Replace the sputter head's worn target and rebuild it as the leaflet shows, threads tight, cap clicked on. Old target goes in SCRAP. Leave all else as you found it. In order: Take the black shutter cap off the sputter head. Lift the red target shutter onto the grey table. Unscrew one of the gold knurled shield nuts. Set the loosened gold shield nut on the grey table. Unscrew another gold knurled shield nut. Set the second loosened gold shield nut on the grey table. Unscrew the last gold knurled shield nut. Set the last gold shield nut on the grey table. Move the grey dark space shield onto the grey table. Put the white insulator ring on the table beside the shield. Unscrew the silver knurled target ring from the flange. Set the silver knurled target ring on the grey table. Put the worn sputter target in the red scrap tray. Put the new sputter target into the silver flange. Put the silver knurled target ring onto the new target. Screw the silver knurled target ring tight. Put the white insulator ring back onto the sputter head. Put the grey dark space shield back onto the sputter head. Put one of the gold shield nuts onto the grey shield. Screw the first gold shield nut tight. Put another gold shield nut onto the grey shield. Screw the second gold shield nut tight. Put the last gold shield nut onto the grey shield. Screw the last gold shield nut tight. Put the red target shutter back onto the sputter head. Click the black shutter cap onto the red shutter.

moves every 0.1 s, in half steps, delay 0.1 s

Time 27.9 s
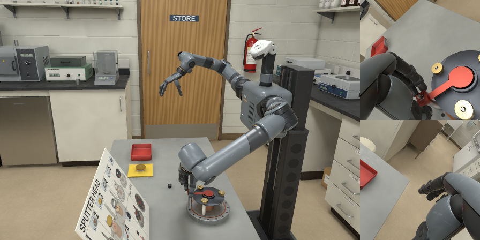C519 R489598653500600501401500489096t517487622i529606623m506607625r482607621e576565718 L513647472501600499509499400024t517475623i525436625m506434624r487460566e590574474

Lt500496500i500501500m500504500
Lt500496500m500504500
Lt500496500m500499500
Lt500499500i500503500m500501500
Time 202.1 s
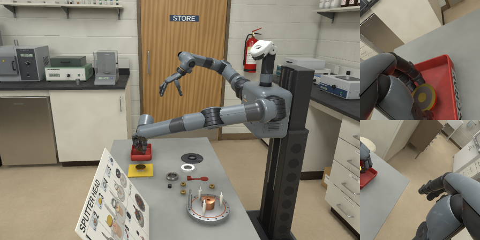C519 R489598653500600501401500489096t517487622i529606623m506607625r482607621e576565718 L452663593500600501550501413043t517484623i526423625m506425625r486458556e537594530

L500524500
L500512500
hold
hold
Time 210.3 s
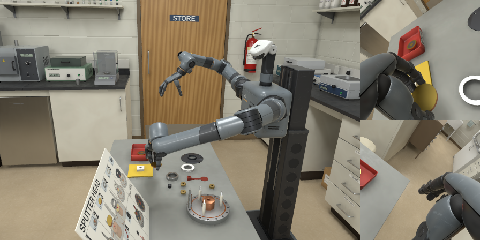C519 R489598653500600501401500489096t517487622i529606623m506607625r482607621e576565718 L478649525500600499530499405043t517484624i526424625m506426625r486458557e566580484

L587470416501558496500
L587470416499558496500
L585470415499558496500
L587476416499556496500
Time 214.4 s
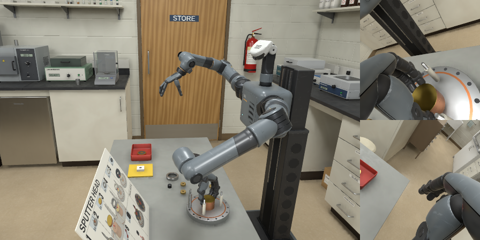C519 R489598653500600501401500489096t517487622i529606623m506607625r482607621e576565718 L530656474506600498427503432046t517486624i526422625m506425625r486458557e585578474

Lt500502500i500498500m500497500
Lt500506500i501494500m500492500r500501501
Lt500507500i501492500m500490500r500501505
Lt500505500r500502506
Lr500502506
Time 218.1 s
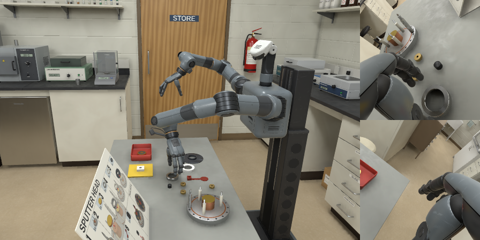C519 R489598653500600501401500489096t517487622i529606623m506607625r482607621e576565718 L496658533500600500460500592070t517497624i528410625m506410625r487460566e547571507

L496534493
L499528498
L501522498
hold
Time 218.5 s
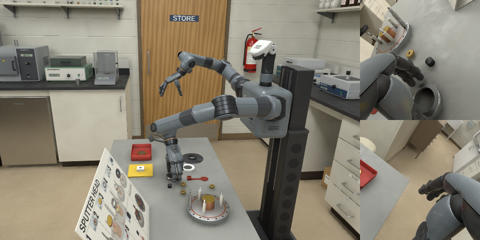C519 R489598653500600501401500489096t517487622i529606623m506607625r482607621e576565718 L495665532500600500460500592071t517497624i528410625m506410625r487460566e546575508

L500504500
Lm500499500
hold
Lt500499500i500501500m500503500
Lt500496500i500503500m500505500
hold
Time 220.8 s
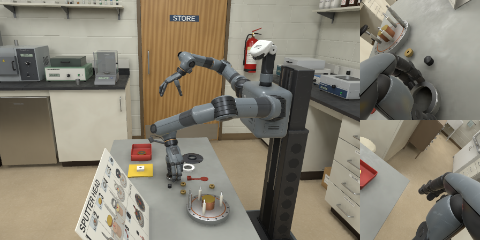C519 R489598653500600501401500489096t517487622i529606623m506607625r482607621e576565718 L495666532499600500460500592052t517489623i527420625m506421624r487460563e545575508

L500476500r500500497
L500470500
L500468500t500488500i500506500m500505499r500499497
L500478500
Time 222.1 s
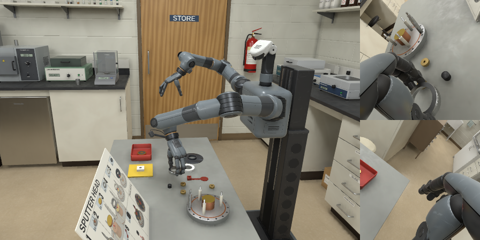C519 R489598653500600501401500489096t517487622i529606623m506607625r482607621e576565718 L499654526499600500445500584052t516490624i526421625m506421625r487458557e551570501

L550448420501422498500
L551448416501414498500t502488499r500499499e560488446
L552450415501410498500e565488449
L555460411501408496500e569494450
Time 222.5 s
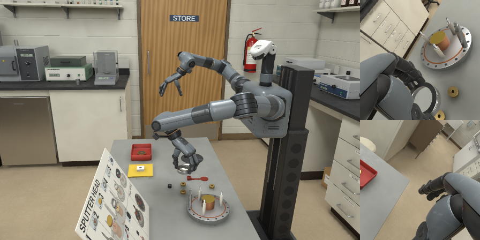C519 R489598653500600501401500489096t517487622i529606623m506607625r482607621e576565718 L509644509499600500409499541052t516490624i526421625m506421625r487458557e562567490

L558472408501408496500
L559486404501410498500
L559498402501416498500
L555516411501426498500
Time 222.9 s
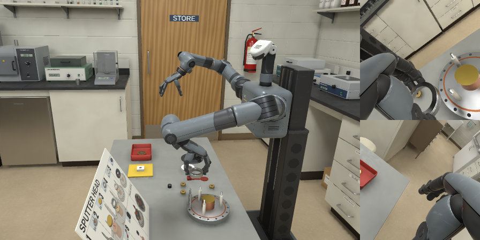C519 R489598653500600501401500489096t517487622i529606623m506607625r482607621e576565718 L523638487500600500406500466052t517490624i526421625m506421625r486457556e583568477

L547530426500438500500
L529546454498460499500
L512554478498480499500
L502548494
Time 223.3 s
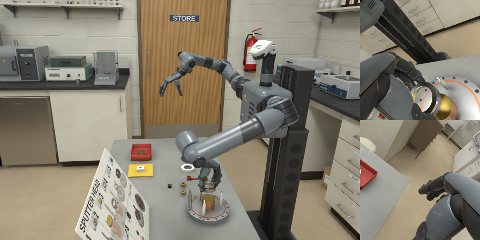C519 R489597653500600501401500489096t517487622i529606623m506607625r482607621e576565718 L531644474500600500425500434052t517490624i526421625m506421625r486457556e590570474

L500534500500498500500
L500518500
hold
hold
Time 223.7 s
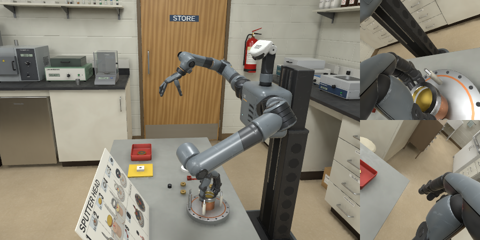C519 R489598653500600501401500489096t517487622i529606623m506607625r482607621e576565718 L531652473501600500427500431052t517490624i526421625m506421625r486457556e589572474

hold
L501498504494500500500
L502498509489500501500
L500500506490500499500
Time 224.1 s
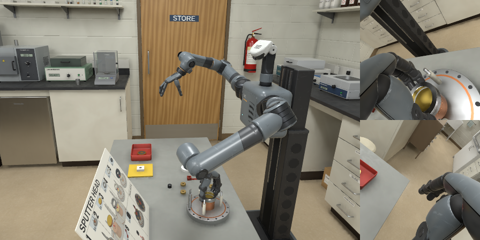C519 R489598653500600501401500489096t517487622i529606623m506607625r482607621e576565718 L531652474500600497427498431052t517490624i526421625m506421625r486457556e589572474

L501504502494500500500
L500504500
L499502496
L500500494502502499500
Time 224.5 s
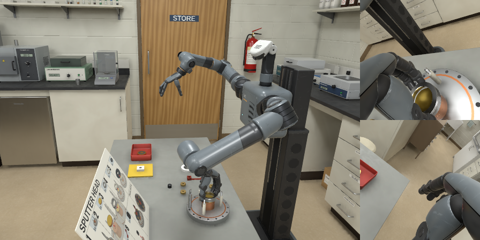C519 R489598653500600501401500489096t517487622i529606623m506607625r482607621e576565718 L531653474500600493427495432052t517490624i526421625m506421625r486457556e590571474

L500500494507502498500
L500502494511500499500t500489499
L499504496513500499500
L501504498513500499500
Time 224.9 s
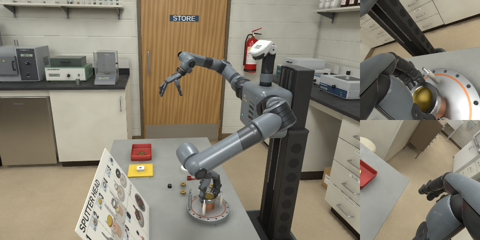C519 R489598653500600501401500489096t517487622i529606623m506607625r482607621e576565718 L531653473501600497427499432052t517489624i526421625m506421625r486457556e588573474

L500504500511500499500
L499502502
L501500504
L502500507498500499500
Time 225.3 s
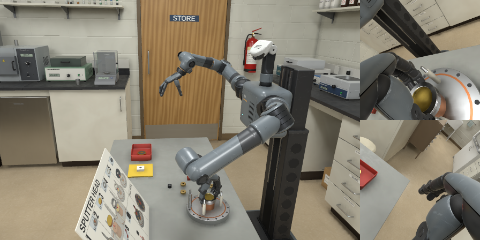C519 R489598653500600501401500489096t517487622i529606623m506607625r482607621e576565718 L531654473502600505427505432052t516490624i526421625m506421625r486457556e587574474

L500500506496500501500
L501502504494500500500
L501502502494500500500
L500502500496500501500e499492502
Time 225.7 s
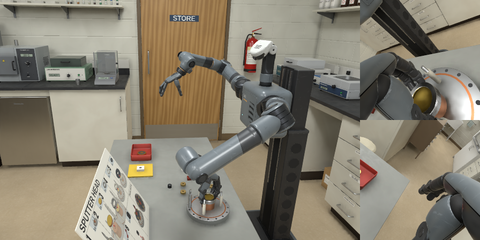C519 R489598653500600501401500489096t517487622i529606623m506607625r482607621e576565718 L531655474502600502427503432052t516490623i526422625m506422625r486457556e587574474

L500502500
L500500500498500499500
hold
hold
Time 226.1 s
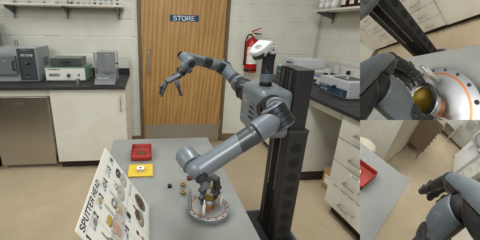C519 R489598653500600501401500489096t517487622i529606623m506607625r482607621e576565718 L531655473502600500427501432052t516490623i526422625m506422624r486457556e587573475

Lt500494500i500503500m500502500
Lt499500500i500501500m500501500
Lt500501500i500499500m500499500
Lt500501500i500498500m500498500
Lt500502500i500497500m500497500
Lt500503500i500497500m500497500
Lt500504500i501494500m500494500r500501504
Lt501502500r500501505
Lt501499500m500496500r500501505
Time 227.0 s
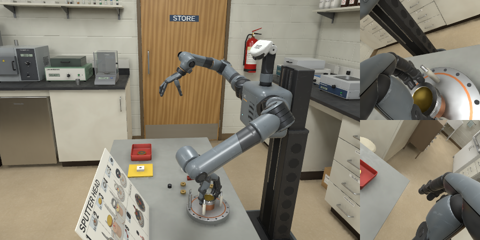C519 R489598653500600501401500489096t517487622i529606623m506607625r482607621e576565718 L531655473502600499427501432061t516495624i527417625m506417625r486457557e587573475

Lr500501505
Lt500498500r500501505
L500498500r500501504
L500494500r500501503
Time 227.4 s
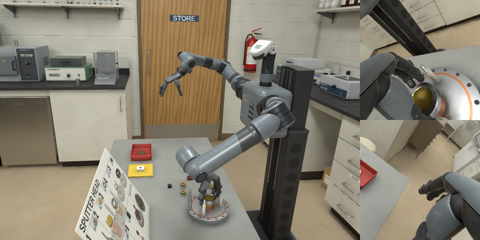C519 R489598653500600501401500489096t517487622i529606623m506607625r482607621e576565718 L531655473502600499427501432064t517494624i527414625m506414625r487459564e587573475

L500492500
L502488501
L502482501
L500482500501500502500
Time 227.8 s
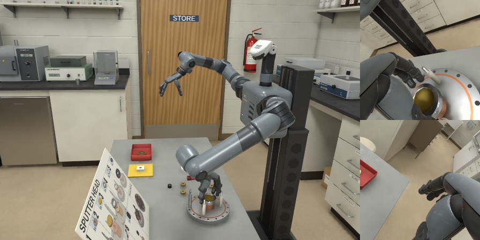C519 R489598653500600501401500489096t517487622i529606623m506607625r482607621e576565718 L531653473502600499427501432064t517494624i527414625m506413625r487460567e588572474

L498486501
L498492501501500502500
hold
hold
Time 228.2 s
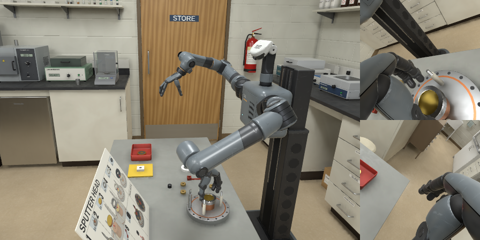C519 R489598653500600501401500489096t517487622i529606623m506607625r482607621e576565718 L531650474500600500427500432064t517494624i527414625m506413625r487460567e589571474

hold
L501498498t500494500i500504500m500506500
Lt500489500i499509500m500511500
L500498500t500488500i499510500m500512500
L500498500t500489500i499511500m500511500
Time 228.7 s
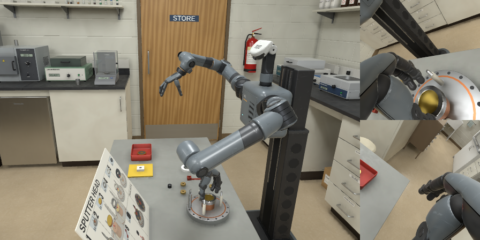C519 R489598653500600501401500489096t517487622i529606623m506607625r482607621e576565718 L531650473500600500427500432050t517487624i527420625m506421625r487460567e589571474

Lt500492500i499506500m500505500
L500500500500496500500t500498500i499506500m500504500
L500502500500476500500t500498500
L500502500500452500500t500496499i500505499m500504499r500500499
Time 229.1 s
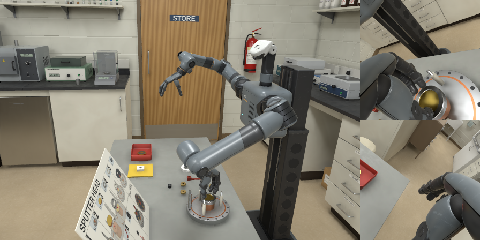C519 R489598653500600501401500489096t517487622i529606623m506607625r482607621e576565718 L531650474500600500429500429033t517478624i526429625m506429625r487460567e589571474

L502500499500424500500t500499500i500501500m500501500r500499500
L502498499502402501500t500499500
L501498498502394501500m500499500
L501498498502392501500i500499500m500499500
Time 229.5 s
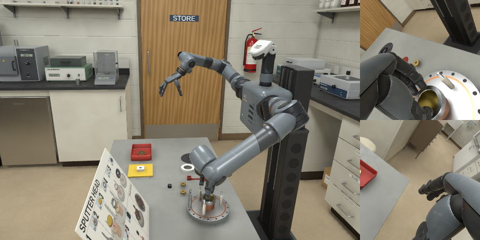C519 R489598653500600501401500489096t517487622i529606623m506607625r482607621e576565718 L531650473500600499482500402030t517477623i526430625m506431625r487459567e598571472

L500500500502390501500
L500500500502390501500r500501500
L502500501501390502500e593484517
L502500501501392502500
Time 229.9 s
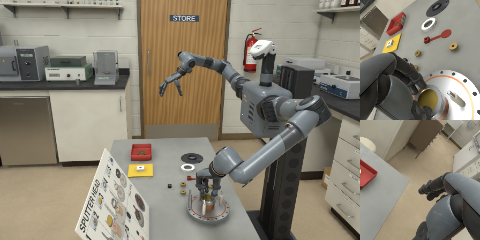C519 R489598653500600501401500489096t517487622i529606623m506607625r482607621e576565718 L531651473501600499559499420030t517477624i526430625m506430624r487460567e616567473

L501500502503402503500
L502500501501414502500
L499500502499432502500
L498506501500464500500
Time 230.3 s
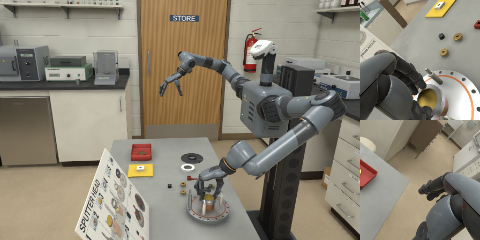C519 R489598653500600501401500489096t517487622i529606623m506607625r482607621e576565718 L531651474500600500597500477030t517477624i526430625m506430624r487460567e631563477

L498510501500492500500
L498512499500506500500
L501512498500522500500
L502512499500546500500
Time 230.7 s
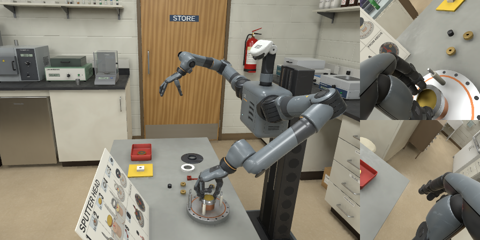C519 R489597654500600500401500489096t517487622i529606623m506607625r482607621e576565718 L531652474500600500598500483031t517477623i526430625m506430624r487460567e631562478

L501512498500568500500
L500512500500590500500
L500512500499604502500i500501499
L500512500499610502500
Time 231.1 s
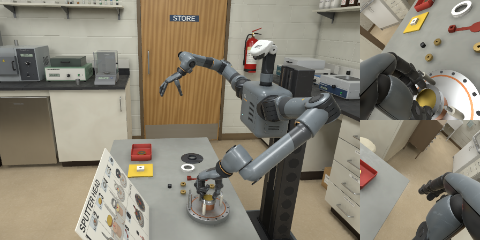C519 R489598654500600500401500489096t517487622i529606623m506607625r482607621e576565718 L531652474500600500575500434030t517476623i526429625m506430624r487460567e625565475

L500510500498610501500t499500500
L498510499500610500500
L498510501500610500500t498501501i500500501e403518499
L498510501500610500500e411512507
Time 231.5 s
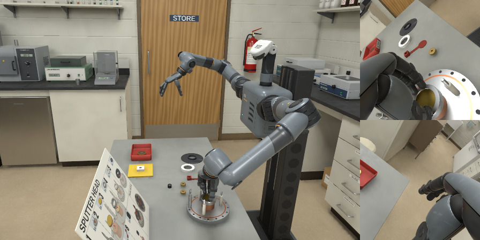C519 R489598653500600501401500489096t517487622i529606623m506607625r482607621e576565718 L531652473500600500504500400030t518476623i526430624m506430624r487460567e607569472

L499510504500610500500t498501501i500499501e418510511
L497512503500610500500e428508514
L497512503500610500500t498500500e440502515
L497514503500610500500i500496500
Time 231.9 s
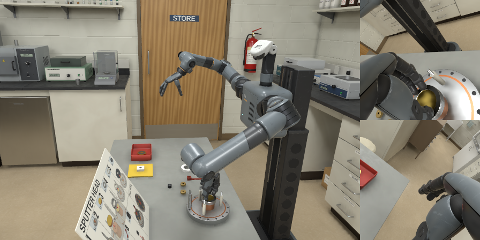C519 R489597653500600501401500489096t517487622i529606623m506607625r482607621e576565718 L531651473499600500431499428030t518477624i525432624m506430624r487460567e591571474

L497514503498610499500
L498514501498610499500t498499499
L499514502501610498500i500496501
L499514502501610498500e507478504
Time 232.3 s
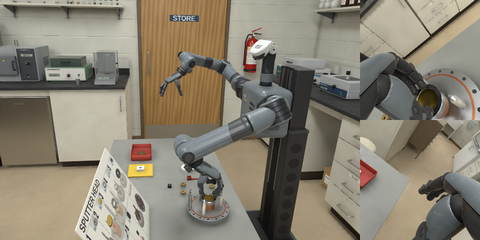C519 R489598654500600501401500489096t517487622i529606623m506607625r482607621e576565718 L531651473499600499400499500030t517476624i526430624m506430624r487460567e585569476

L499514498500610500500
L502514494502610501500t501500500i500501501m500496501
L502514494501610502500i500502501
R498500493 L502514494501610502500i500502501
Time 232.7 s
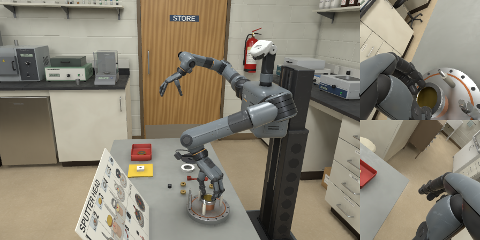C519 R489598654500600500401500489096t517487622i529606623m506607625r482607621e576565718 L531651473500600499431501572031t516476623i526428625m506430624r487460567e589565476

R497500497 L499514496502610501500
L499514498500608500500
L501514498500608500500
L502514499501610498500
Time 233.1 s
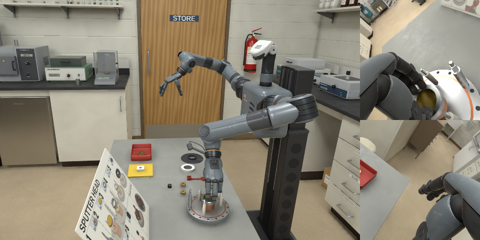C519 R489597654500600500401500489096t517487622i529606623m506607625r482607621e576565718 L530651473499600499504501600030t516476623i526431625m506430624r487460567e607565473

L502514499501608498500e611520511
L502514499501606498500
L502510499500592500500t500501500i500498500
L502500494500552500500e536494514
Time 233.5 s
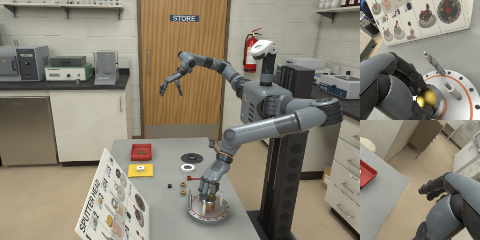C519 R489597654500600500401500489096t517487622i529606623m506607625r482607621e576565718 L531651473499600500574501568029t517476623i526430625m506431624r487460567e629568475

R497502497 L501492496500518500500t500502501
Lt500501501
Li500501500
Lt500499500
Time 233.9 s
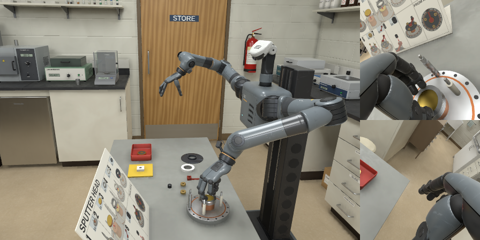C519 R489598653500600501401500489096t517487622i529606623m506607625r482607621e576565718 L530651473499600500583500556032t517477624i526429625m506430625r487460567e634568477

hold
hold
L500500500501476498500
L499500502501450498500
